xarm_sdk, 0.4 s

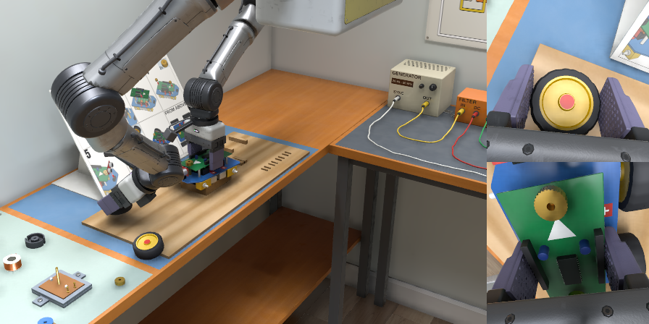R 339 -13 927, 0 0 -100, 99 -15 0, 63. L 406 243 913, 77 16 -62, 22 -98 1, 64. Base. Camera -602 1199 1672, 51 -74 -44, -83 -56 -1
right.set_servo_cartesian([338.5, -13.5, 926.7, -179.7, 0.0, 81.7])
right.set_gripper_position(567)
left.set_servo_cartesian([405.9, 243.0, 913.5, 179.4, -51.6, 13.0])
left.set_gripper_position(575)
base.move(0.0, 0.0, 0.0)

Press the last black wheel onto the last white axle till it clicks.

right.set_servo_cartesian([338.8, -13.8, 926.9, -179.5, -0.1, 81.7])
right.set_gripper_position(431)
left.set_servo_cartesian([338.9, 200.4, 919.3, 180.1, -38.7, 36.4])
left.set_gripper_position(466)
